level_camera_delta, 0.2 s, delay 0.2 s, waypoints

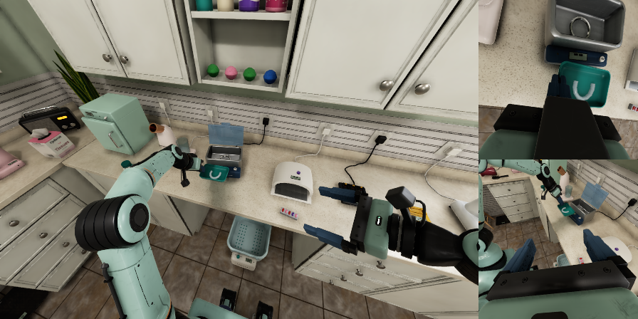R 185 349 177, -69 46 56, 54 -19 82, 94. L -183 589 509, 28 85 44, 95 -20 -22, 3. Camera 707, 0 71 70, 100 0 0

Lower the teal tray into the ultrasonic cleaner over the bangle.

R500500500 L532458585500487500497
